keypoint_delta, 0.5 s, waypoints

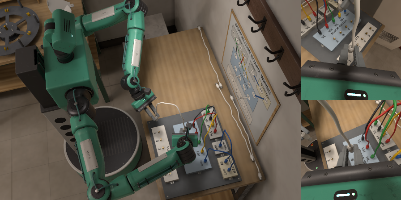R 41 1352 598, 2 66 75, 100 1 -4, 14. L -93 1350 678, 51 66 -55, -73 0 -68, 14. Base. Camera 1542, -7 87 49, 100 9 0

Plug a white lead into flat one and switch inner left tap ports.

R500603500513501500486501501 L502603497510499509490499490 B500500500
